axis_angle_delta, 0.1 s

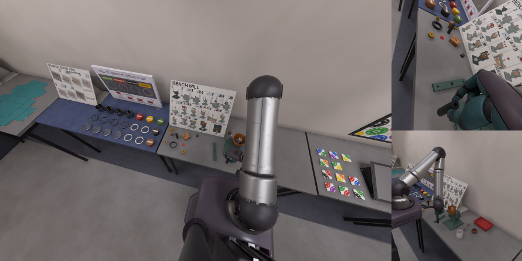R 328 42 911, 2 3 -100, 54 84 3, 4, tips 15 33 125, 16 62 126, 7 44 68, -10 41 60, -22 41 54. Base. Camera 9 172 1716, 50 14 -85, 26 -97 0

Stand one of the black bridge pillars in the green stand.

position: 2.4 -0.3 6.6; rotation: -0.11 0.25 -0.96 0.5; gripper: 0.0; thumb: 0.1 0.6 -0.2; index: 0.0 -0.6 -0.2; middle: 0.0 0.0 0.0; ring: 0.0 0.0 0.0; little: 0.1 0.0 0.0
